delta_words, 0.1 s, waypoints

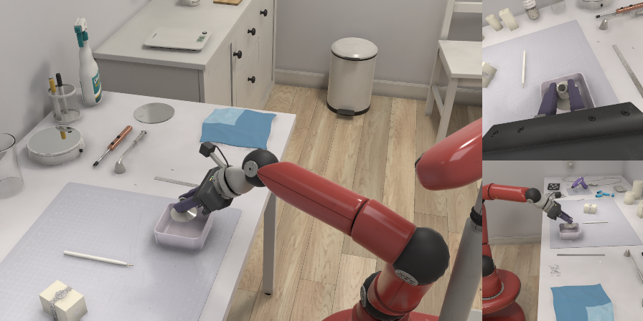R -137 815 1007, -77 59 24, 30 0 95, 20. Camera 909, 0 57 82, 100 1 0

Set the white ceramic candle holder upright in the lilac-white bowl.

R left 1 down 1 near 5 tipaway 0 close 20
